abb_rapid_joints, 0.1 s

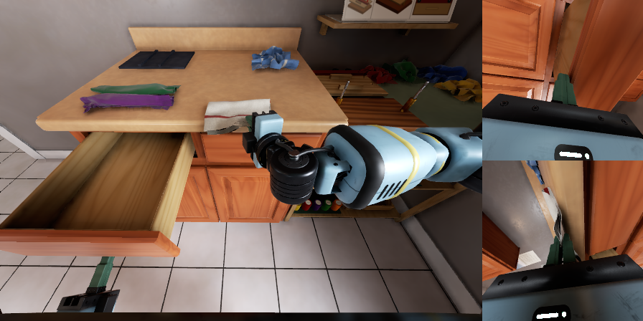R joints 125 29 -98 125 3 -80 7, 586 -23 912, 95 27 -18, -18 -1 -98, 4. L joints 54 72 -105 125 -91 -97 38, 324 337 689, 99 1 15, -15 1 99, 0. Torso joints 259. Base. Head 0 49. Camera 237 1 1157, 66 0 -75, 0 -100 0
T_ROB_R: MoveAbsJ [125.0,28.9,-98.1,125.2,3.4,-79.7,7.5], vmax, fine, tool0;
T_ROB_R: g_MoveTo 3.9;
T_ROB_L: MoveAbsJ [54.1,72.0,-104.9,125.1,-90.9,-96.9,37.8], vmax, fine, tool0;
T_ROB_L: g_MoveTo 0.0;
Set_torso [259.4];
Set_base [0.0,0.0,0.0];
Set_head [0.0,48.6];

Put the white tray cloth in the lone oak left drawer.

T_ROB_R: MoveAbsJ [125.0,29.0,-98.1,125.2,3.4,-79.5,7.5], vmax, fine, tool0;
T_ROB_R: g_MoveTo 6.1;
T_ROB_L: MoveAbsJ [53.2,71.9,-105.0,125.3,-93.0,-98.9,37.9], vmax, fine, tool0;
Set_head [0.2,48.6];
